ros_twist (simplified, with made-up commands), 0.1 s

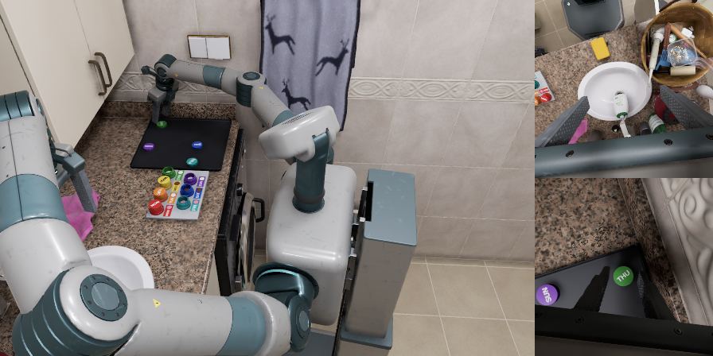R 747 -680 931, 33 -10 -94, -30 -95 0, 51. L 476 216 1300, 0 0 -100, 0 100 0, 128. Base. Camera -9 654 1918, 17 -72 -67, -98 -22 -1

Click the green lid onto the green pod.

right_twist: {linear: {x: 0.004, y: 0.001, z: -0.045}, angular: {x: 0.00, y: 0.00, z: 0.00}}
right_gripper: {position: 0.051}
left_twist: {linear: {x: 0.000, y: 0.000, z: 0.000}, angular: {x: 0.00, y: 0.00, z: 0.00}}
left_gripper: {position: 0.128}
cmd_vel: {linear: {x: 0.000, y: 0.000}, angular: {z: 0.00}}
